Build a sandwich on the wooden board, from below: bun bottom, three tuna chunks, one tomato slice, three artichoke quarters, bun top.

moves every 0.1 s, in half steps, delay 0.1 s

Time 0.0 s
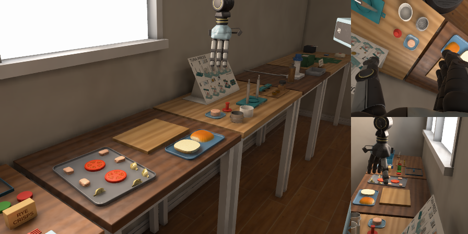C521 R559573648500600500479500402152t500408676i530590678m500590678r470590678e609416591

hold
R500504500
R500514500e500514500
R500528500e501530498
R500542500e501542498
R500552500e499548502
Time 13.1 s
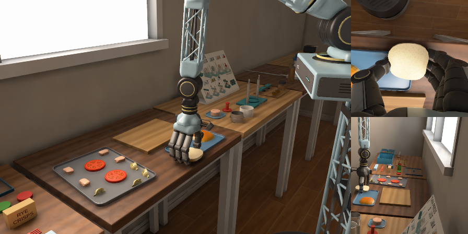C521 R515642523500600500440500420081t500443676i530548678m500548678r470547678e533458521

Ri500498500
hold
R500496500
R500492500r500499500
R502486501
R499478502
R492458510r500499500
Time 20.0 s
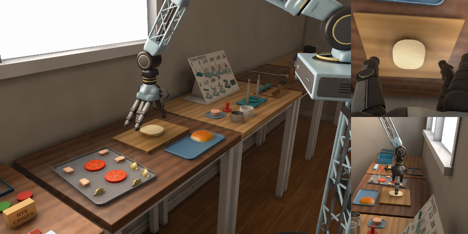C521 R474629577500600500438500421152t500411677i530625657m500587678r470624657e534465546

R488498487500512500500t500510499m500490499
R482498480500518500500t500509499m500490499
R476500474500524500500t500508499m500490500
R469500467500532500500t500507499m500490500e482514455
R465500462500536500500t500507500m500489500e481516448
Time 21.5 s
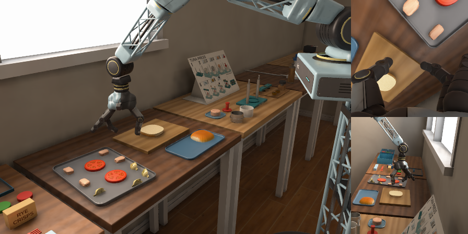C521 R445629547501600499401501512064t500447676i530625657m500534662r470624657e522482511

R457504454499544502500t500510492m500497498
R458504457499542502500t500511487m500497499
R461504460500540500500t500511485m500497500
R466506464500536500500t500510489
R471506468502530501500t500505498i500499501m500498499
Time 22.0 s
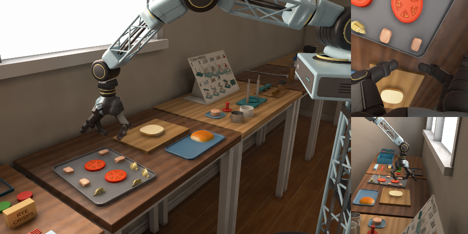C521 R435631536501600499412501548043t500464660i530625657m500530660r470624657e520492502

R476506474501526503500t500499504i500496503m500495498r500496504
R479508475499522502500t500496501i500499500m500501500r500501500
R483510483500516500500t500500497i500501499m500501501
R488508491500510500500t500503496e499522487
R495508496t500504498e498514493
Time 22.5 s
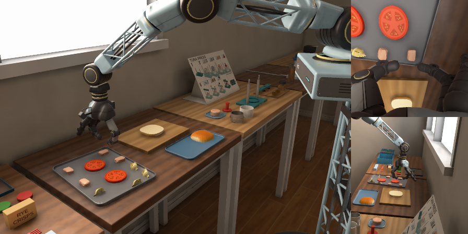C521 R429633531501600500423500563042t500465659i530625657m500529660r470624658e519499498

R499506497499502502500t500499500m500499500
Rt500502500m500501500
hold
Rm500501500
hold
R502506501500498500500
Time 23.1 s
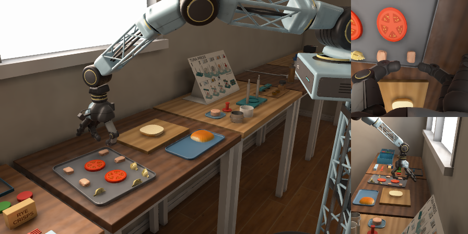C521 R429634530500600500423500564040t500467658i530625657m500530660r470624658e519499498

R504516501500496500500
R503528503500494500500
R501538503500494500500
R501540503
R501536503
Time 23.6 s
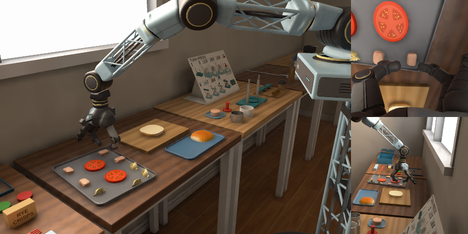C521 R430641531500600500421500561040t500467658i530625657m500530660r470624658e518504499

R501528503500500500500
R502524501
R501514498
R507508494
R508504495
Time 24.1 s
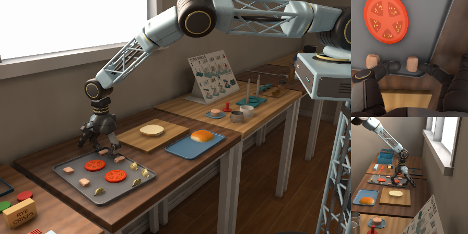C521 R430646530500600500421500561039t500467658i530625657m500530660r470624658e518508500

R504508495
R500508500
hold
R502506501
hold
Rm500501501
R502504501t500504500m500497501
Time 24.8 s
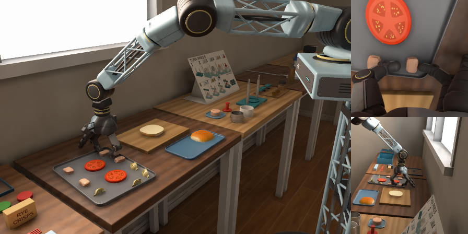C521 R431647530499600500421499561039t500468658i530625657m500529659r470624658e518508499

R502500501t500507500m500494501
R502498501t500510500m500490501
Rt500511500m500489500
R503500499t500509500m500493500
Rt500508499m500494499
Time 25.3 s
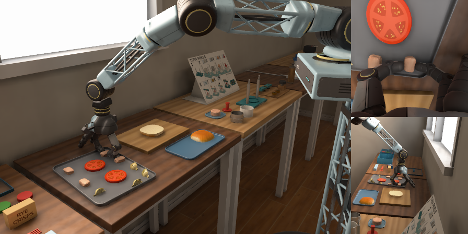C521 R431647530500600500421500561021t500477659i530625657m500522661r470624658e518507499

R501502498t500498498i500498501m500495497r500499500
Rt500498498i500493506m500493497r500496503
R502504501t500499498i500493506m500492497r500495504
R502502501i500493505r500497502
Ri500492506r500499500
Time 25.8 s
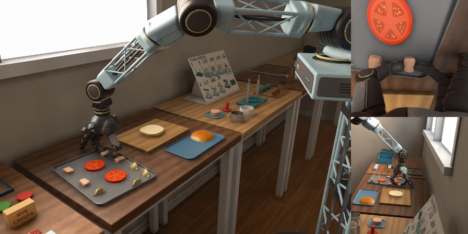C521 R431647530500600500421500561021t500475658i530618663m500519660r470615665e518507499

Ri500492506
Rr500503498
R500500500i500495503
R500496500
R502484501
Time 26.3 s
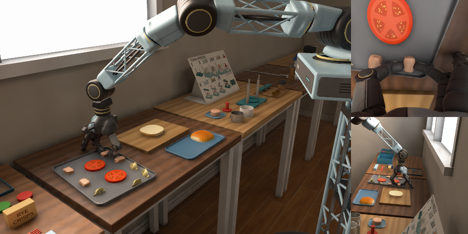C521 R431647530500600500421500561021t500475658i530610668m500519660r470615665e518507499

R507464505
R523448525
R551442557e513422511
R575448585e516412527
R589462599e514420542
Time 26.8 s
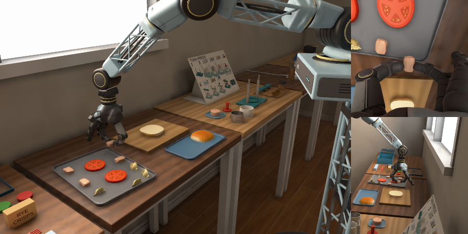C521 R441635540499600500421500561020t500475658i530608669m500519660r470615665e521491502

R595480606
R598494609
R593506600
R581516587
R561524565
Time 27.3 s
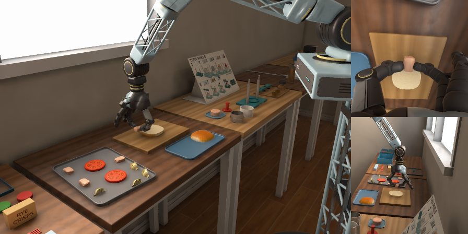C521 R465634566499600500421500561020t500475658i530608669m500519660r470615665e524477519

R537528539e496512528
R517526517
R504518506
hold
hold
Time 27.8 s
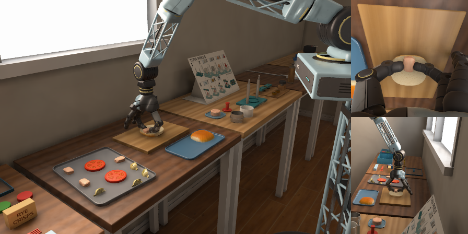C521 R470639572500600500421500561020t500475658i530608669m500519660r470615665e524479523

hold
hold
Rt500502499i500501499m500497498
Rt500498499i500508495m500503499r500504497
Rt500494500i500514490m500509500r500505496
Rt500493500i500515489m500511500r500505496
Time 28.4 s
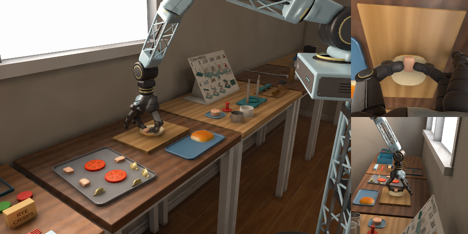C521 R470639572500600500421500561023t500474658i530612666m500520660r470617664e524479523

Rr500505496
Rr500505495
hold
Rr500504496
Rr500503497
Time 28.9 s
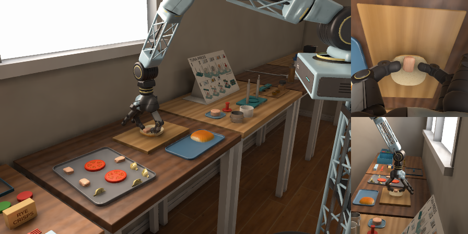C521 R470639572500600500421500561040t500467658i530625657m500530660r470620661e523479523

Rr500503497
hold
Rr500503497
R502498501r500506495
R502494501
R498480493r500508493
R492458480500502500500r500503497
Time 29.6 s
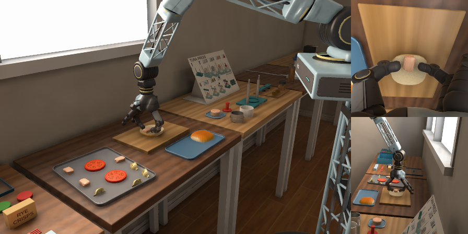C521 R470637571500600500421500561040t500467658i530625657m500530660r470624658e524478523

R480446450500508500500
R463446410500514500500
R451462378501518498500e507494396
R444476364501520498500e505510389
R445492360500520500500e505522395
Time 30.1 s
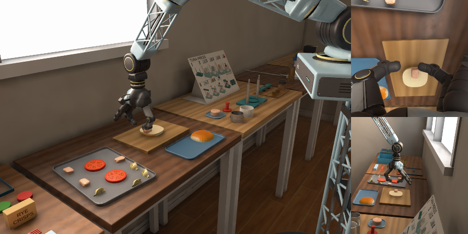C521 R460626547500600500429500571040t500467658i530625657m500530660r470624657e526473502

R447502361500520500500e504532403
R451514373500518500500e503540416
R455524392500516500500e501544434
R470532425499512502500e496542458
R484534462499506502500
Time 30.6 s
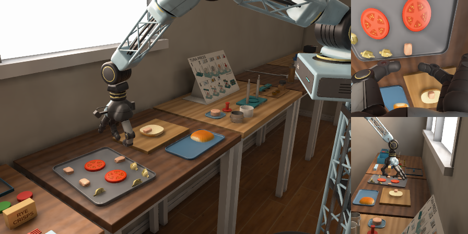C521 R448630517501600500441500581040t500467658i530625657m500530660r470624657e527483482

R496528488
hold
hold
hold
hold
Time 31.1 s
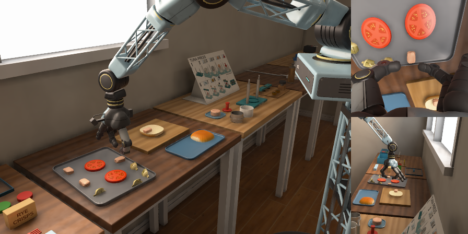C521 R448634515500600500442500581040t500467658i530625657m500530660r470624657e526486481

R501512503500506500500
R504524506500512500500
R505536508500514500500
R502540507497510501500
R503542503
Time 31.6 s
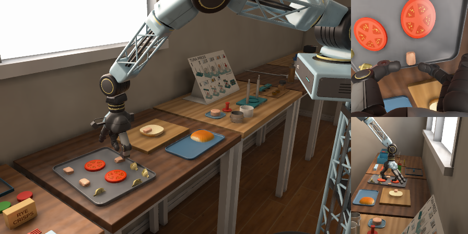C521 R448641517500600500449500586040t500467658i530625657m500530660r470624657e524491482

R502536501500502500500
R501528498
R501520498
R500512500
R501508498
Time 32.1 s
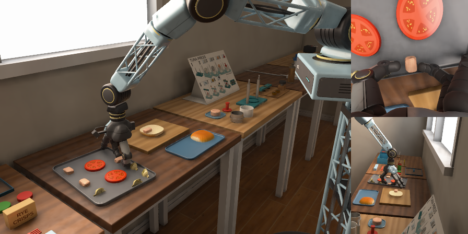C521 R448647517500600500450500586039t500467658i530625657m500530660r470624657e523496483

hold
hold
R503502499t500504501m500497501
R503500499t500507501m500494501
Rt500510500m500490500
R500500500t500511500m500489500
